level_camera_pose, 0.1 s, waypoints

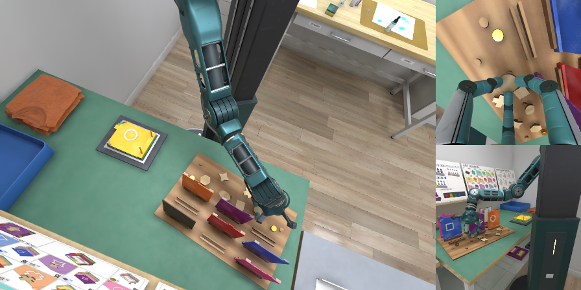R 280 801 145, -4 100 -6, -100 -5 -8, 25, tips 0 -20 151, 19 11 151, -18 10 151. Base. Camera 863, 14 89 44, 99 -15 0
R570700286496600494400495492025t500500500i500500500m500500500 B500500500

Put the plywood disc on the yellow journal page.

R569699288493599490402491484011t500502499i496497498m505497497
